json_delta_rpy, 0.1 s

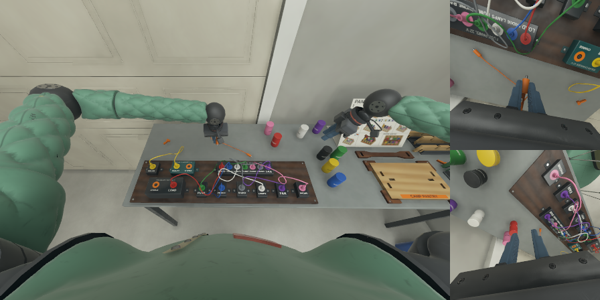R 584 -448 301, 17 30 -94, -86 51 0, 27. L 639 40 193, 14 0 -99, -5 100 0, 13. Base. Head 0 54. Camera 135 -5 816, 58 0 -81, 0 -100 0

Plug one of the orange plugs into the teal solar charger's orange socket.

{"left": {"position": {"x": -8.1, "y": 17.4, "z": 0.2}, "rotation": {"roll": 0.3, "pitch": -3.7, "yaw": 1.0}, "grip": 0.00}}
